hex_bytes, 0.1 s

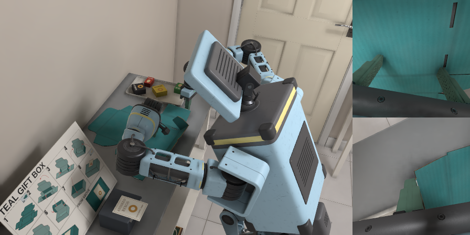R 113 1091 1404, -6 100 -8, -47 -10 -88, 0. L -79 1098 1173, -15 98 15, -70 0 -72, 100. Base. Camera 1975, 3 63 77, 100 -5 0

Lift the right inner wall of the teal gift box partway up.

8048677887CC79C802FFF800800800800800800174800800800
